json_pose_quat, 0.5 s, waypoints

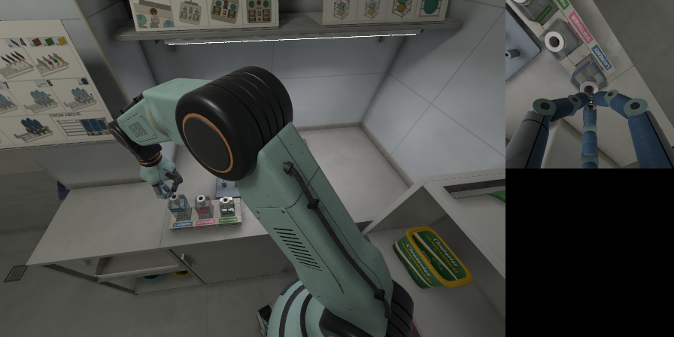R 475 310 1033, -1 0 -100, -12 99 0, 8, tips 0 -11 146, 12 7 146, -10 6 146. Base. Camera 41 182 1561, 61 -24 -76, -37 -93 0
{"arm": {"position": [0.475, 0.310, 1.033], "rotation": [0.003, 0.060, -0.998, 0.001], "gripper": 0.008, "thumb": [0.000, -0.011, 0.146], "index": [0.012, 0.007, 0.146], "middle": [-0.010, 0.006, 0.146]}, "base": [0.000, 0.000, 0.000]}

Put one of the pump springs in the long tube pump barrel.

{"arm": {"position": [0.477, 0.309, 1.020], "rotation": [0.001, 0.059, -0.998, 0.003], "gripper": 0.000, "thumb": [0.000, -0.002, 0.142], "index": [0.000, 0.000, 0.140], "middle": [0.001, -0.001, 0.139]}}
